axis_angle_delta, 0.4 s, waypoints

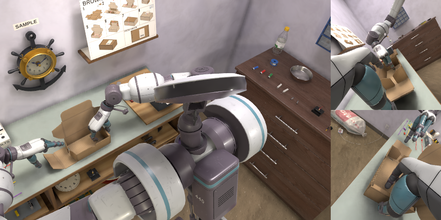R 606 22 24, 0 -7 -100, -4 100 -7, 26, tips 21 25 153, 23 87 153, 9 55 78. L 603 292 89, 2 -50 -87, -2 86 -50, 85, tips 22 13 152, 22 -129 153, 9 -54 93. Base. Camera -292 508 1367, 47 -49 -74, -63 -77 11

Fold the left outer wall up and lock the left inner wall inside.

right position: -0.2 -0.3 -1.7; rotation: -0.98 0.13 0.14 1.9; gripper: 1.1; thumb: 0.1 1.5 -0.3; index: 0.1 -0.7 -0.1; middle: 0.0 0.0 0.0
left position: 0.3 -4.3 -4.4; rotation: 1.00 0.08 -0.02 5.3; gripper: 7.6; thumb: -0.1 -0.6 0.1; index: -0.1 0.6 0.2; middle: 0.0 0.1 0.0
base: 0.0 0.0 0.0
